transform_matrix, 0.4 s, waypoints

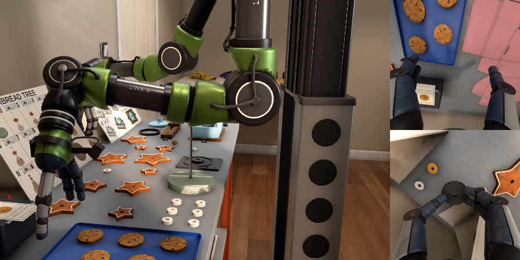R 597 -468 937, 0 0 -100, -77 64 0, 32, tips 0 -25 145, 12 25 147, -12 25 147. L 409 310 982, 0 0 -100, 5 100 0, 126, tips 0 75 145, 12 -74 147, -12 -74 147. Base. Camera 151 960 1302, 2 -97 -25, -100 -2 1
right matrix: -0.640 -0.768 -0.004 0.597 -0.769 0.640 0.002 -0.468 0.001 0.004 -1.000 0.937; gripper: 0.032; thumb: 0.000 -0.025 0.145; index: 0.012 0.025 0.147; middle: -0.012 0.025 0.147
left matrix: -0.999 0.054 -0.003 0.409 0.054 0.999 0.000 0.310 0.003 0.000 -1.000 0.982; gripper: 0.126; thumb: 0.000 0.075 0.145; index: 0.012 -0.074 0.147; middle: -0.012 -0.074 0.147
base: 0.000 0.000 0.000

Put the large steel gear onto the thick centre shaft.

right matrix: -0.831 -0.556 -0.003 0.460 -0.556 0.831 -0.004 -0.540 0.005 -0.001 -1.000 0.989; gripper: 0.018; thumb: 0.000 -0.018 0.144; index: 0.012 0.019 0.146; middle: -0.012 0.019 0.145
left matrix: -0.999 0.054 -0.003 0.409 0.054 0.999 0.000 0.310 0.003 -0.001 -1.000 0.983
